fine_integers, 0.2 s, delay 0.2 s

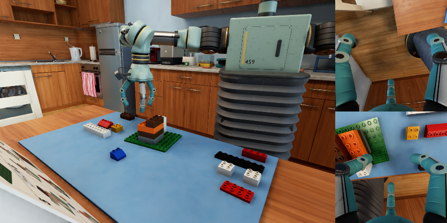R 357 -419 864, -1 -7 -100, -78 -62 5, 84, tips 0 -50 147, 43 25 147, -44 25 147. L 496 300 1010, 0 0 -100, 0 -100 0, 142, tips 0 82 147, 71 -41 147, -71 -41 147. Base. Camera 945 -98 1050, -90 -32 -31, -34 94 0
35700,-41890,86421,27654,-13345,371,8425,0,-4991,14655,4343,2514,14680,-4371,2486,14677,49625,30035,101011,31413,2,-31,14210,0,8201,14657,7109,-4106,14652,-7111,-4101,14653,0,0,0

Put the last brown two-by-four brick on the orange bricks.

31760,-47366,84216,25069,-18240,312,8401,0,-5010,14655,4320,2513,14685,-4387,2473,14691,49611,30048,101011,31412,3,-15,14210,0,8202,14656,7109,-4106,14653,-7111,-4101,14653,2,6,0
